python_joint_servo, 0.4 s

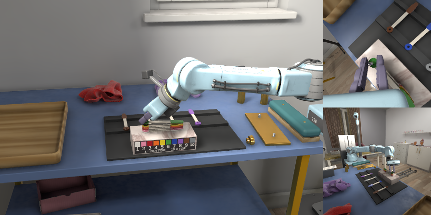R joints -37 83 -89 47 -96 -64 46, 841 127 99, 58 -35 -74, -54 -84 -3, 19. Torso joints 438. Camera 960 1059 547, -16 -90 -41, -99 17 1
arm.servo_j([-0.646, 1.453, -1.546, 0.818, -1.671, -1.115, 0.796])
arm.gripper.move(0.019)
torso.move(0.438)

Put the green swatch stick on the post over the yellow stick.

arm.servo_j([-0.647, 1.457, -1.543, 0.829, -1.666, -1.104, 0.782])
arm.gripper.move(0.013)
